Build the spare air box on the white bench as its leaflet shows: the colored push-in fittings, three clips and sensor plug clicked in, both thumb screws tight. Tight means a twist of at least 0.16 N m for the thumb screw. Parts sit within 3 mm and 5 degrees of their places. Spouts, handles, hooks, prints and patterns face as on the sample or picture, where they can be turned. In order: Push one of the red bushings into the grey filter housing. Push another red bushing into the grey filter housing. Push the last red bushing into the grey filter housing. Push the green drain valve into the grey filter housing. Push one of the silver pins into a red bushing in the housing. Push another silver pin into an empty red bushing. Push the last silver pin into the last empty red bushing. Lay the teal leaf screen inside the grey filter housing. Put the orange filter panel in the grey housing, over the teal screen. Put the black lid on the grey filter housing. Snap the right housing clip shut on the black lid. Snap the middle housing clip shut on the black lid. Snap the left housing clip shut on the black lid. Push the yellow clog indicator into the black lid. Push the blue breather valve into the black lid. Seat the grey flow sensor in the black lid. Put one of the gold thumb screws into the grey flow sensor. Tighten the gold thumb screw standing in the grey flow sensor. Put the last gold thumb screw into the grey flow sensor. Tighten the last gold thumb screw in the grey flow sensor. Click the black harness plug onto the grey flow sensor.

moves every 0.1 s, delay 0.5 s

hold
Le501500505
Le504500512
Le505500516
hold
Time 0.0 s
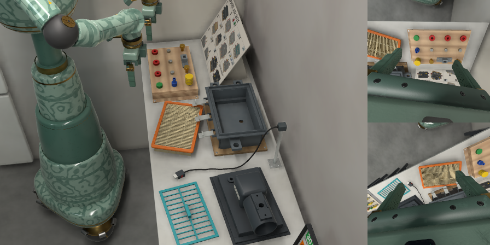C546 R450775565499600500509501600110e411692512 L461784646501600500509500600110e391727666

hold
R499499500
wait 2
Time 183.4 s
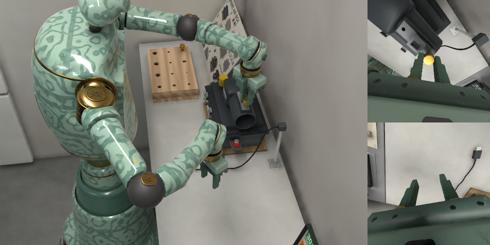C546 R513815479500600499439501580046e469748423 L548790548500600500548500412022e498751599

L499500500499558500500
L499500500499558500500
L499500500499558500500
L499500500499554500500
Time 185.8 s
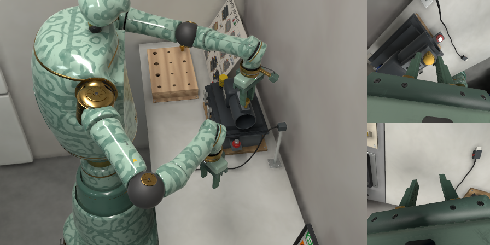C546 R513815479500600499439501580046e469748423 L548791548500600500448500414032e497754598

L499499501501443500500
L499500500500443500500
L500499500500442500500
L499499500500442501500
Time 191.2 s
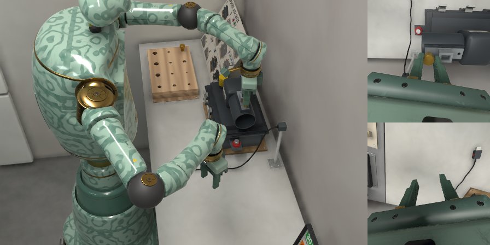C546 R513815479500600499439501580046e469748423 L547791549500600501527500596022e499740602

L498498499499557500500
L498498500499557500500
L499498500499557501500
L499498500499557501500
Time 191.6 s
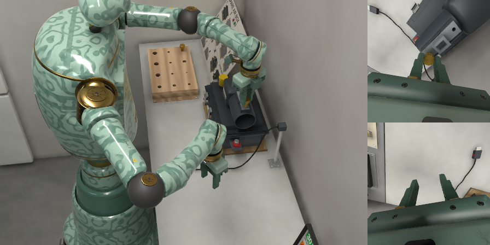C546 R513815479500600499439501580046e469749423 L547791549500600500590500544022e499745602

L499498500499557500500
L499498500499557500500
L499498500499558500500
L499498500499558500500
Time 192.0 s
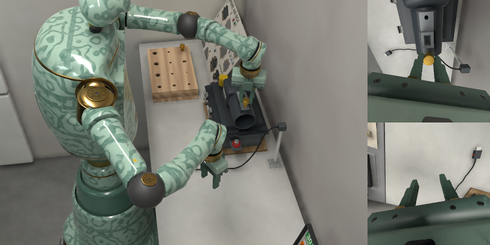C546 R513815479500600499439501580046e469749423 L547791549500600500593500464022e498749600

L499498501499557500500
L499498500498557500500
L499498500498557500500
L499498500498557500500e499503500
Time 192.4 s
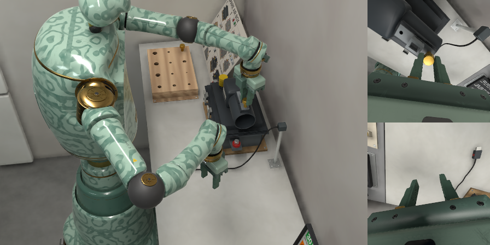C546 R513815479500600499439501580046e469749423 L547791549499600500537500407022e498752598

L499498500499557500500
L499498500498554500500
L499498500499535500500
hold
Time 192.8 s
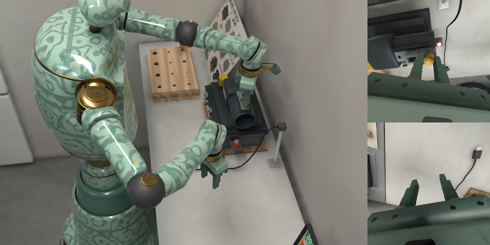C546 R513815479500600499439501580046e469749423 L547791549499600500456500410022e497755596

hold
hold
hold
hold
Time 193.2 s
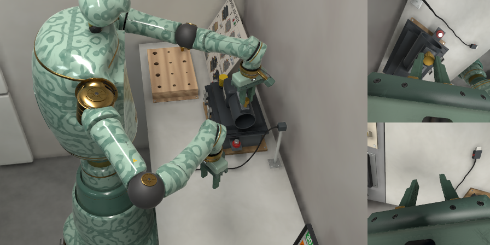C546 R513815479500600499439501580046e469749423 L547791549500600500409500460022e497757596

L499497501
L499496501
hold
hold
L499497501500501500510
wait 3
L499500500500487501500
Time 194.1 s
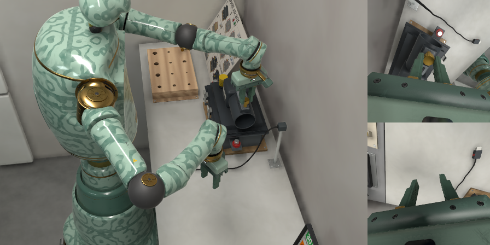C546 R513815479500600499439501580046e469749423 L547791549500600500408500461022e497757596

L499500500500466501500
L499499500500449500500
L499499500500444500500
L500499500500444500500
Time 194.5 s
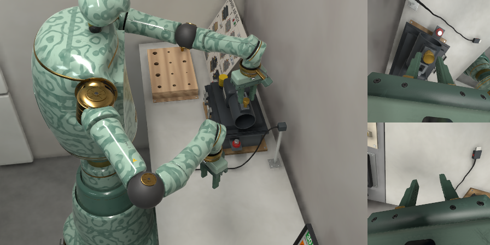C546 R513815479500600499439501580046e469749423 L547790549500600500408500462032e497756596

L500500500501443501500
L500500500501443501500
L499499500500444500500
L499499500500443500500
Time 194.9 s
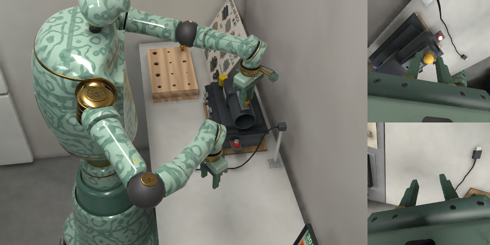C546 R513815479500600499439501580046e469749423 L547790549499600499457499410032e497754598

L499499501501443501500
L500499500501443501500
L500499500501444500500
L499500500500444500500
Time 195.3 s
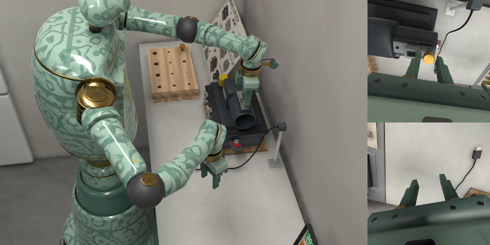C546 R513815479500600499439501580046e469749423 L547790549499600500526500404032e498750600

L499499501500443500500e501488506
L499499500500443501500
L499499500501444501500
L499499500501443500500
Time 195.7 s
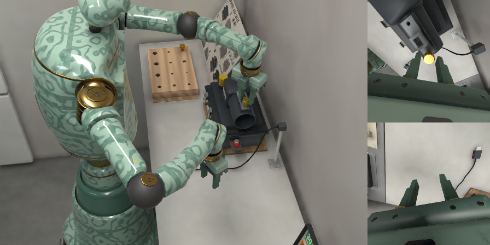C546 R513815479500600499439501580046e469749423 L547790549499600500589501454032e499747601

L500499500501443500500
L500499500500443500500
L499500500500444501500
L499499500500443501500
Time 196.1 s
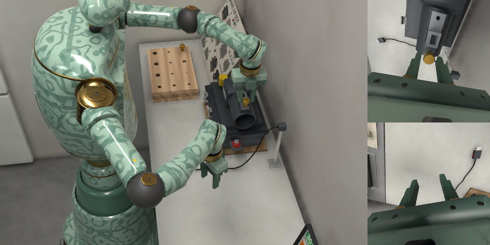C546 R513815479500600499439501580046e469749423 L547790549499600500590501543032e499742602

L500499500500443500500
L500499500501443500500
L499499501501443500500e498485499
L499499500500443500500
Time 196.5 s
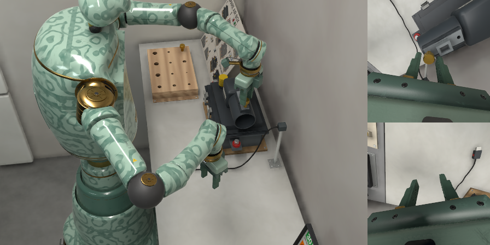C546 R513815479500600499439501580046e469749423 L547790549499600500530500595032e499738602

L499499500500444500500
L499500500500456500500
L500500500500477500500
hold
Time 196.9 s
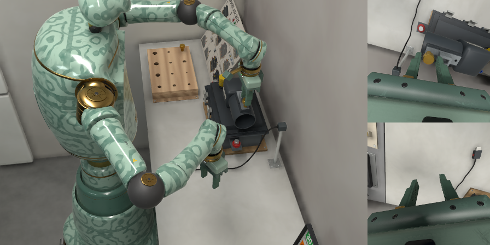C546 R513815479500600499439501580046e469748423 L547790549499600500459500591032e499733602

hold
L499499501500501500468
hold
hold
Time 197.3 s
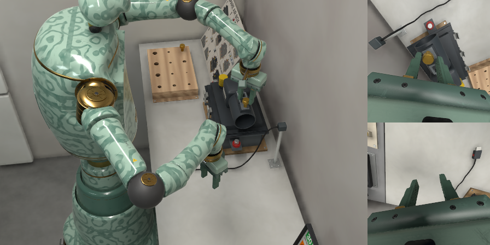C546 R513815479500600499439501580046e469748423 L547790549500600500415500552032e498729601

L499499500
hold
hold
hold
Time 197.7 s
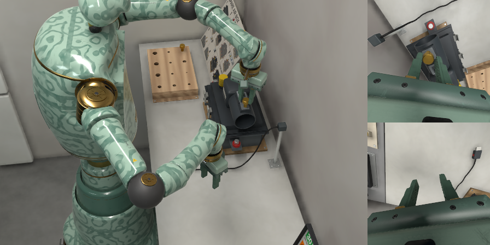C546 R513815479500600499439501580046e469748423 L547790549500600500414500552022e498729602

hold
L499500500
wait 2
L499500500500511500500
L499500500500524500500
L499500500500538500500
L499500500500548500500
L499500500499553500500
L499500500499554500500
L499500500499555500500
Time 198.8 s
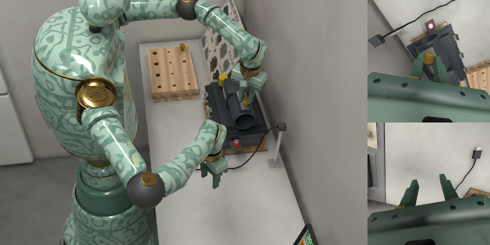C546 R513815479500600499439501580046e469748423 L547790549500600500424500565022e498730602

L499501500499555500500e501509501
L499501500499554500500
L499501500498555500500
L499501500498555500500
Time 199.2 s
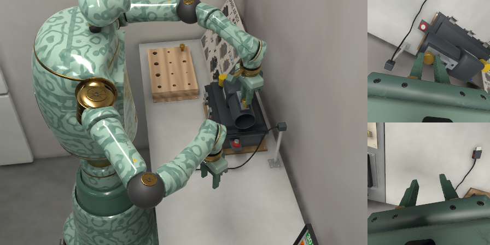C546 R513815479500600499439501580046e469748423 L547790549499600500477500597022e499735602

L499501500499554501500
L499501500499554501500
L499501500499555500500
L499501500499555500500
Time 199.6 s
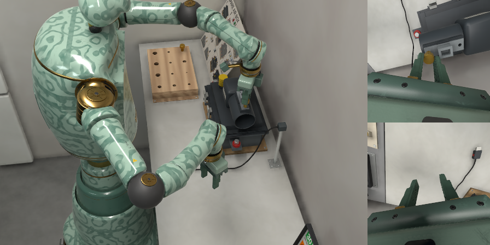C546 R513815479500600499439501580046e469749423 L547790549500600500562500579022e499739602

L499501500499555500500
L499501500499554500500
L499501500499554500500
L499501500499554500500
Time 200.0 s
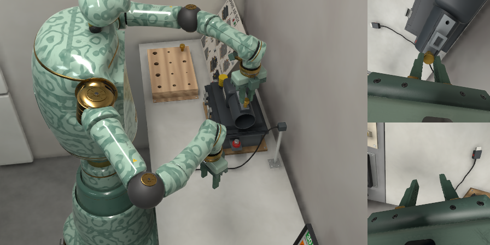C546 R513815479500600499439501580046e469749423 L547790549500600500597500522022e499743602

L499501500499555500500
L499501500499555500500
L499501500499555499500
L499501500499554499500
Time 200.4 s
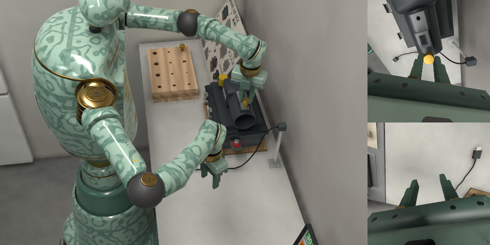C546 R513815479500600499439501580046e469749423 L547790549499600500579500439022e499747601

L499501500499555500500
L499501500499555500500
L499501500498554500500
L499501500498554501500
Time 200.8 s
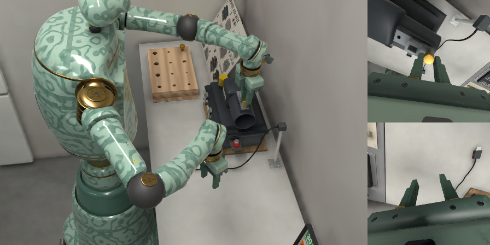C546 R513815479500600499439501580046e469749423 L547790549499600500512500401022e498751599

L499501500499551501500
L499501500499532500500
L499501500499513500500
hold
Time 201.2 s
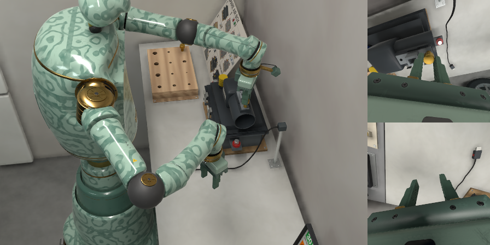C546 R513815479500600499439501580046e469749423 L547790549500600500438500422022e497754597

hold
L499501500500499501510
hold
hold
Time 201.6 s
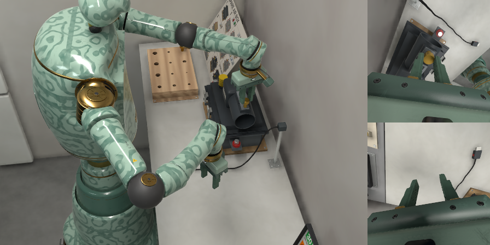C546 R513815479500600499439501580046e469749423 L547790549500600500408500460022e497756596

hold
L499499500500496500500
L499499500500477500500
L499499500500456500500
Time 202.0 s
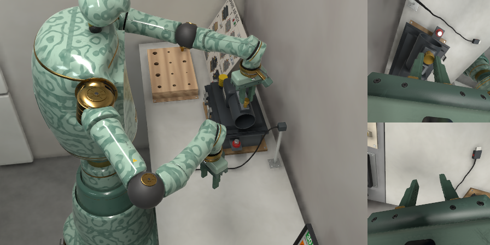C546 R513815479500600499439501580046e469749423 L547790549499600500408499461032e497756596

L500499501501445500500
L500499501501444500500
L499499500500443500500
L499499500500444500500
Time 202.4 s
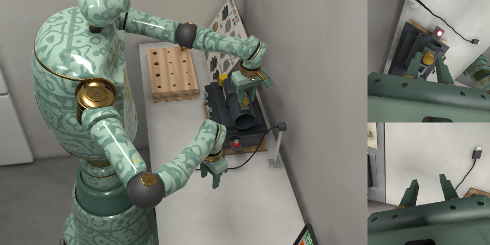C546 R513815479500600499439501580046e469749423 L547790549499600500410499455032e497755597

L500500500500444501500
L500500500500443501500
L499499500501443501500
L499499500501443500500
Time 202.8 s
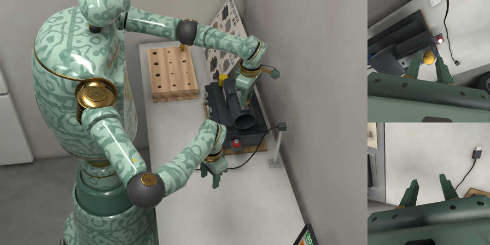C546 R513815479500600499439501580046e469749423 L547790549499600500467500405032e498752599

L500499500501444500500
L500499500500443500500
L499499500500443501500
L499500501500443501500
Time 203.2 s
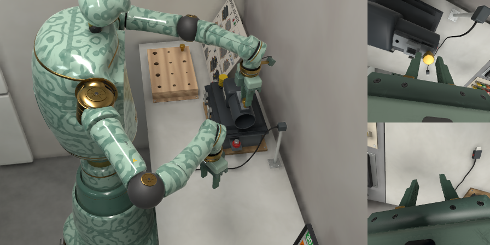C546 R513815479500600499439501580046e469749423 L547791549499600499556500417032e498749600

L499499500501443500500
L499499500501444500500
L499499500500444500500
L500500500500443501500
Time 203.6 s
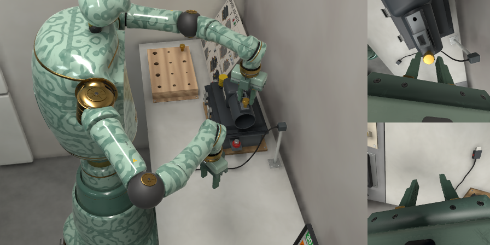C546 R513815479500600499439501580046e469749423 L547790549500600499597500474032e499745602

L500499500500443501500
L499499500500443501500e499485501
L499499500501444500500
L500499501501443500500
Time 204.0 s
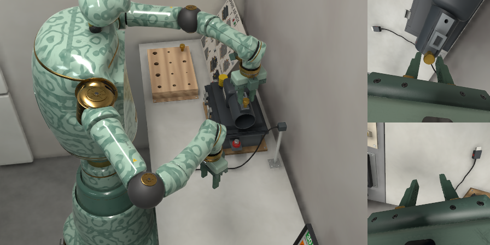C546 R513815479500600499439501580046e469749423 L547790549500600500579500561032e499741603

L499500500500444500500
L500500500500443500500
L499499500500443501500
L499499500500447501500
